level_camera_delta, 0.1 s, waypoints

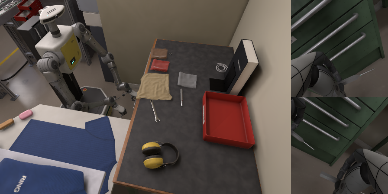R -253 1502 969, 1 100 3, 93 0 -36, 0, tips 17 37 122, 20 60 123, 7 48 69, -11 46 62. L -127 1511 1143, 0 100 -2, -98 0 19, 0, tips 18 -40 122, 19 -61 124, 7 -48 69, -11 -47 60. Base. Camera 1820, -1 78 62, 100 1 0

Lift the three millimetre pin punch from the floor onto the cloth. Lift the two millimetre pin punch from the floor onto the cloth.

R501489500t500504499i501496498m500500501r500500500 L500489501t500494498i501505498m500501500r500500500 B499501500
